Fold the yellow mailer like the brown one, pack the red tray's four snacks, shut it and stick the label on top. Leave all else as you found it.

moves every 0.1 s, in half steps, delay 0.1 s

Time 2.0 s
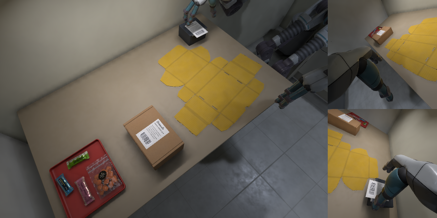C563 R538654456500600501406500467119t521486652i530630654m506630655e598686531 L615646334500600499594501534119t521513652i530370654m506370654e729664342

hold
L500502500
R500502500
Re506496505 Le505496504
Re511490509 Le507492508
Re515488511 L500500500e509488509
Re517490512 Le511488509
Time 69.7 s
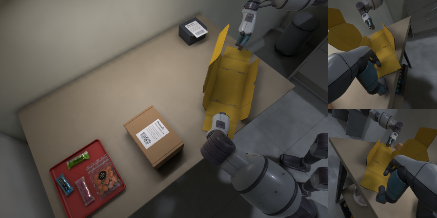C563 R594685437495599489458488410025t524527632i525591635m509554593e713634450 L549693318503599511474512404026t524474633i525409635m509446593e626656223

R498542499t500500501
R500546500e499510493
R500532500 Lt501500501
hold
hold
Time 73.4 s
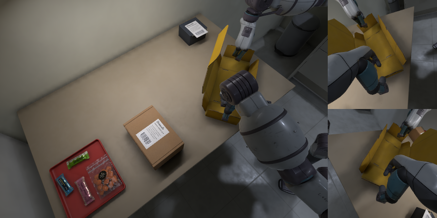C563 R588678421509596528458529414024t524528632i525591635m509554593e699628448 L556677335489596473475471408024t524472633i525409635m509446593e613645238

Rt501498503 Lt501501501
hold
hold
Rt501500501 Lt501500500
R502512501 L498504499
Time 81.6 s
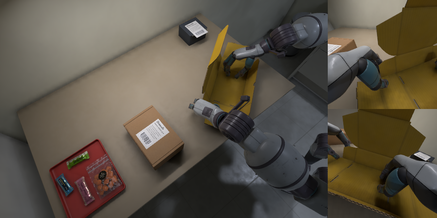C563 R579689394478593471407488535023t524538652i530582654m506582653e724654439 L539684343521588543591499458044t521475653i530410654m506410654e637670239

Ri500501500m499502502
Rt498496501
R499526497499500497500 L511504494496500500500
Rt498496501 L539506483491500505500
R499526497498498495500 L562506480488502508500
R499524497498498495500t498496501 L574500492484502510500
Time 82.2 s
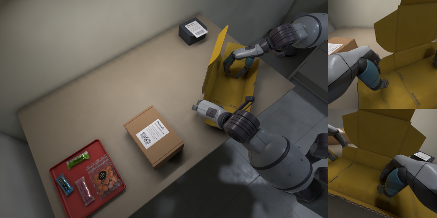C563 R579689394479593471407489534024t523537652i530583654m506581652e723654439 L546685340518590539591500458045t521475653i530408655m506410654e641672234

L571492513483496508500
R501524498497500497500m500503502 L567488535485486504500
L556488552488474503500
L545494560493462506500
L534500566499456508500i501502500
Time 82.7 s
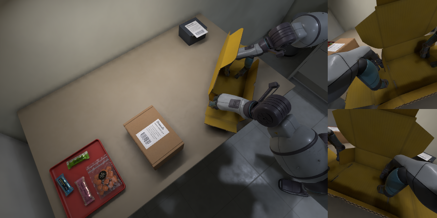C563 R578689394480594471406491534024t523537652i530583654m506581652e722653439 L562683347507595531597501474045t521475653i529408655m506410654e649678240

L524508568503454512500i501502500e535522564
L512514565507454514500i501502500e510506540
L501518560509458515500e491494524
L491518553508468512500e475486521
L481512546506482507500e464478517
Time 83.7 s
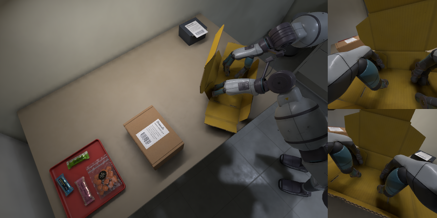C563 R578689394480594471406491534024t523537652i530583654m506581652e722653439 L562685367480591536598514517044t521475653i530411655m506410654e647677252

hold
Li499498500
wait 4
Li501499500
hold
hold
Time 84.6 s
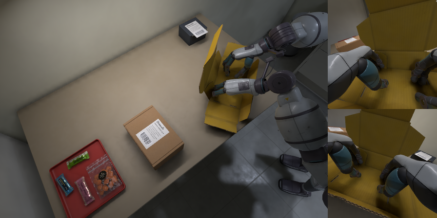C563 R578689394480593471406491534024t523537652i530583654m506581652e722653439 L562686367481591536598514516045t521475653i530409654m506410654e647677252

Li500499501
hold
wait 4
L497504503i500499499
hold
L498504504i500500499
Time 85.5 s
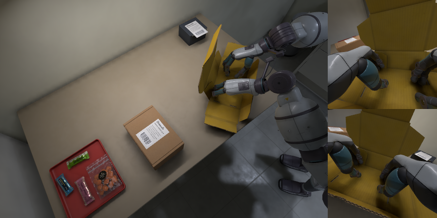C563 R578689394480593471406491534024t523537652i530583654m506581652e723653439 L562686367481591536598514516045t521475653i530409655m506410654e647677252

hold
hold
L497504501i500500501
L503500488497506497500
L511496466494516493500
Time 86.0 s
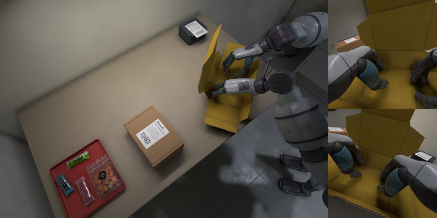C563 R578689394480593471406491534024t523537652i530583654m506581652e722653439 L562686367481591536598514516045t521475653i530409655m506410654e647677253

L511492448493526492500
L503490444492532490500
L493490448492534488500
L486492454493534486500e462464434
L481496454496536485500e461460436
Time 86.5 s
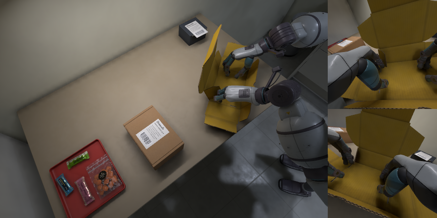C563 R578689394480593471406491534024t523537652i530583654m506581652e723653439 L564683354497595532599507491045t521475653i530409655m506410654e642674238

L474496455498536486500e463460441
L470498455502536490500e473464444
L466498458505534498500e483468442
L471478458508526501500e485472447
L484440462e482472459
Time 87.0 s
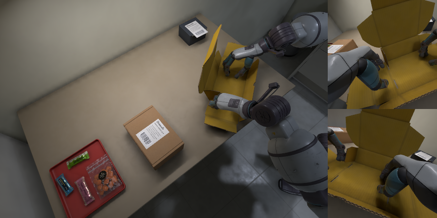C563 R578689394480593471406491534024t523537652i530583654m506581652e723653439 L558681342512595530591501459045t521475653i530409655m506410654e634663220

L503418469501508503500
L523422478497514507500
L549448485492526514500
L571470493486538520500
L587486498485546524500
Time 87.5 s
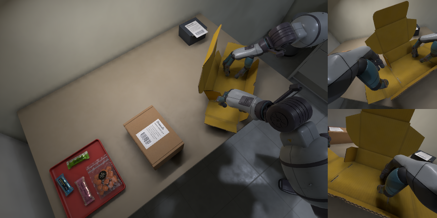C563 R578689394480593471406491534024t523537652i530583654m506581652e722653439 L568665336507597524582508443045t521475653i530409655m506410654e631656211

L591492498485548524500
L584500499486546522500
L571512499488540521500
L540538503492528514500
L501574507495514506500
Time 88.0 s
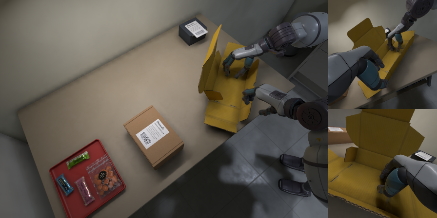C563 R578689394480593471406491534024t523537652i530583654m506581652e722653439 L586666335493599512554514417045t521475653i530409655m506410654e633654202

L472594514e516516503
L462592516
L466570513
L476546509
L487522505
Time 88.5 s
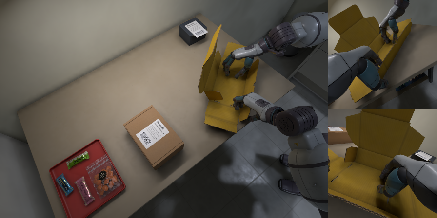C563 R578689394480593471406491534024t523537652i530583654m506581652e722653439 L580685337493599511552513416045t521475653i530409655m506410654e636657204

L494510504
hold
L497502501
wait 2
L480502504500514500500
L466500507500530500500
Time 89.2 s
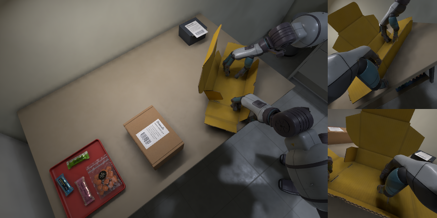C563 R578689394480593471406491534024t523537652i530583654m506581652e722653439 L579686338493599511552513415045t521475653i530409655m506410654e635657204

L465498510499544502500
L476496513498554504500
L484494517498558504500
L487492518499560502500
L490494522499560502500
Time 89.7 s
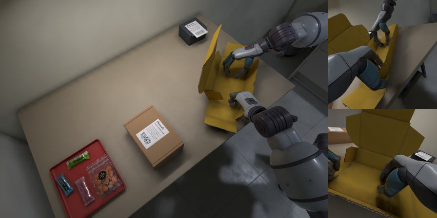C563 R578689394480594471406491534024t523537652i530583654m506581652e722653439 L574685340495599512516512402045t522475653i530409655m506410654e626648207

L488492525501556503500
L485488544501540498500
L483486562501524492500
L493490578500514487500
L508496578497510483500t499498500
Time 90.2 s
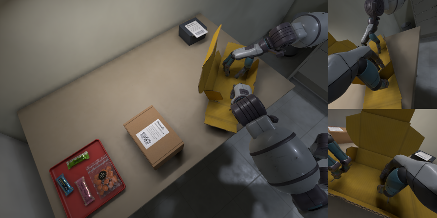C563 R578689394480594471406491534024t523537652i530583654m506581652e722653439 L571682349500599513476513404046t522476653i530409655m506410654e617644222

L526504569494510480500
L540512556492510479500
L543516540493506486500t499497500
L539514525497502492500
L524510511
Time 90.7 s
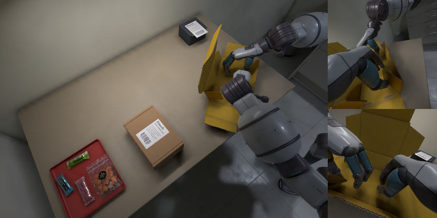C563 R578689394480593471406491534024t523537652i530583654m506581652e722653439 L581683365517598507470512405045t520475653i530409655m506410654e614645241

Lt501498500
hold
Lt502499500
hold
Lt502500500
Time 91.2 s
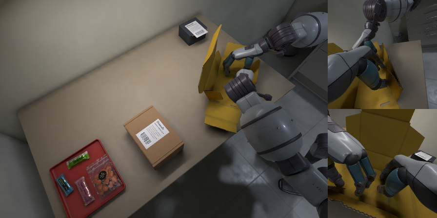C563 R578689394480593471406491534024t523537652i530583654m506581652e723653439 L583684366518598508470513405044t520474653i530409655m506410654e614646241

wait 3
Lt501501499
hold
hold
Lt501501500
hold
Lt501501501
hold
hold
L476496491501500503500t500498500i500503500m500502500
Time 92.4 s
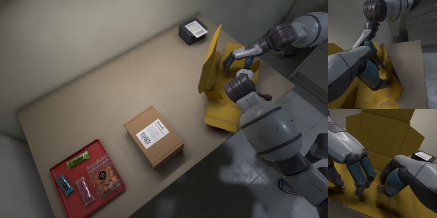C563 R578689394480593471406491534024t523537652i530583654m506581652e723653439 L583684366518598508470513405045t521475653i530409655m506410654e614646241

L456490480501498507500t500497500m500501500
L449488468503494512500t500492499i500506499m500502500e492484465
L457494460506492516500t501488498i500508498m500504499
L468498450506492516500t500501500i500499500m500501500
L478498446506492516500
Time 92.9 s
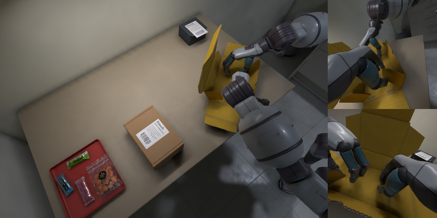C563 R578689394480593471406491534024t523537652i530583654m506581652e722653439 L573681359508599511473513405031t522466652i530417654m506413654e614644231

L485482451503494512500
L490458460501496507500
L490426469
L486412472501500498500
L474424455507502494500e492468465
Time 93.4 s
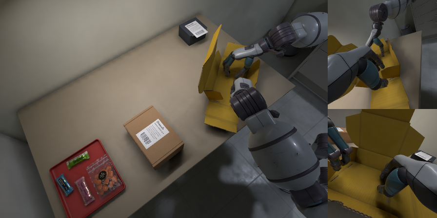C563 R578689394480593471406491534024t523537652i530583654m506581652e722653439 L570670348500599514475514404040t521472653i530412655m506412654e613639220

L462454434515504491500e506484452
L449484409523506488500e522504442
L441498398527506488500e531516446
L437506392530506487500e530516454
L441512398530506487500e526514468
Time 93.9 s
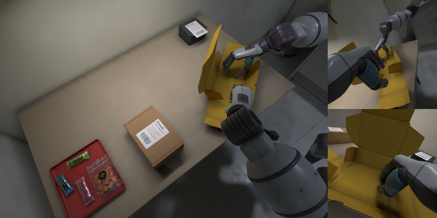C563 R578689394480593471406491534024t523537652i530583654m506581652e723653439 L561660330507596528473529408040t521473653i530412655m506412654e617638209

L452534421523506488500
L469556448517504492500
L484574477509502495500
L494576493505500498500
L498558504
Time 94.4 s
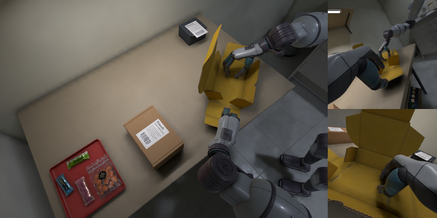C563 R578689394480593471406491534024t523537652i530583654m506581652e723653439 L551671313516587546473549417040t521473653i530412655m506412654e623645207

L497536501
L497514501
hold
hold
hold
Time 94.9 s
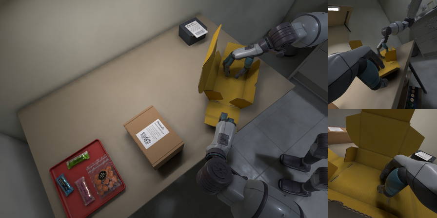C563 R578689394480593471406491534024t523537652i530583654m506581652e722653439 L551677313516587547473549417040t521473653i530412655m506412654e624647207

L506524525506500496500
L513542548511500494500
L520546557513500495500e512532532
L516528551510500498500
L514516546508498497500
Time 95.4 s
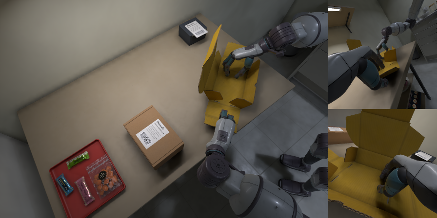C563 R578689394480593471406491534024t523537652i530583654m506581652e723653439 L554682321518583552474555421040t521473653i530412655m506412654e626652212

L513508543508500497500
L511504538505500498500
L508504530
L504504520t500499500
hold
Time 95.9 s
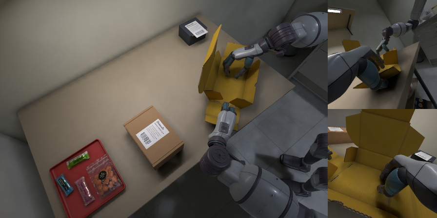C563 R578689394480594471406491534024t523537652i530583654m506581652e722653439 L558684331519580556475560424041t521474653i530412655m506412654e627655218

L500494504
L501484507500500500500t500498500
L502474510497500501500t501497500
L505468513t501496500
L508462521495500502500
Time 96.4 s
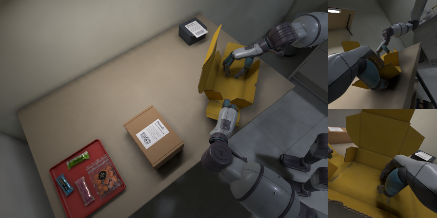C563 R578689394480594471406491534024t523537652i530583654m506581652e722653439 L559680333519581555475558423042t521475653i530412655m506412654e626654217

L511456529493500501500t501495500
L517452539493500501500t502495500e481480498
L521456545493500501500
L521462549493500501500t503496499
L520468549495500502500
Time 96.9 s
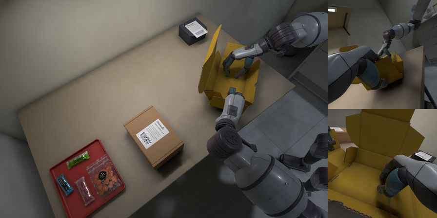C563 R578689394480594471406491534024t523537652i530583654m506581652e722653439 L563669340517584551474554420040t520472654i530412655m506412654e623650217

L512482532497500501500
hold
hold
L497504503t500499500
hold
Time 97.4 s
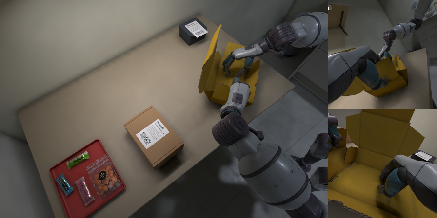C563 R578689394480593471406491534024t523537652i530583654m506581652e722653439 L566665346516586548473551418038t522471653i530412655m506412654e621649219

R497502501500500500500
Lt500500501
R497504501
Lt499501500
hold
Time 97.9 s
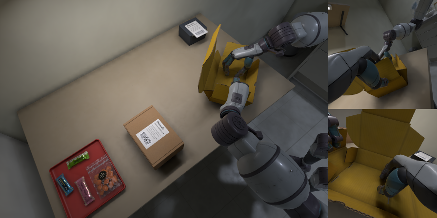C563 R578688394480594471407490534027t522535653i530583654m506582653e722653439 L565665346516586549473551418038t522471654i530412655m506412654e621649220

R500500500500500500500
Lt499501500
hold
hold
hold
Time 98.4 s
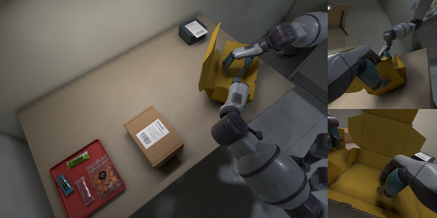C563 R578688394480594471407490534029t522534653i530583654m506583654e722653439 L565665346516586549473551418041t521473653i530412655m506412654e621649220

R500502500i500501500 L489510471503500499500t500499500i500502500m500501500
Rt500498500i500502500m500502500 L476514443505500498500i500501500
Rt500494500i500506500m500505500 L469500424498500499500t500492499i500505499m500502500
Rt500492500i500507500m500507500 L470478427489498504500t500491499i500505499m500502500
Rt500492500 L475458440480494506500t501491498i500505499m500503499
